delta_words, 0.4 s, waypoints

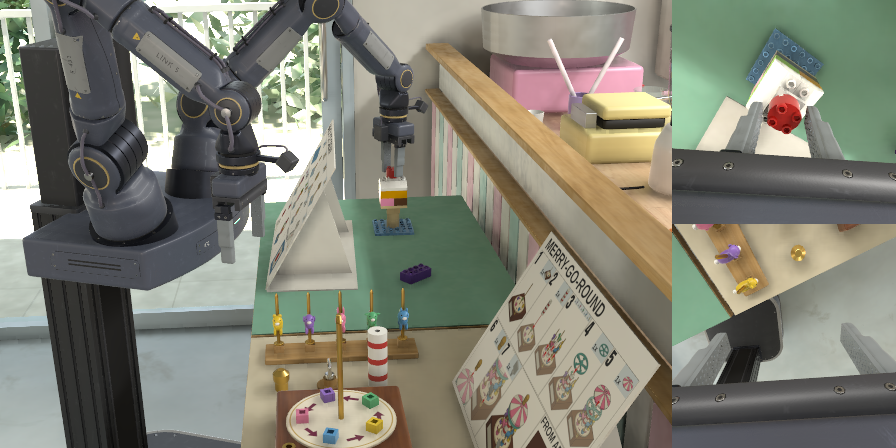R -161 504 1305, 0 100 0, -31 0 -95, 110. L 122 594 2003, -2 100 -2, 51 0 -86, 41. Base. Camera 747, -1 34 94, 100 2 0

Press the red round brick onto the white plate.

R down 1 L left 1 up 15 away 4 tipaway 1 tipright 1 B500500500
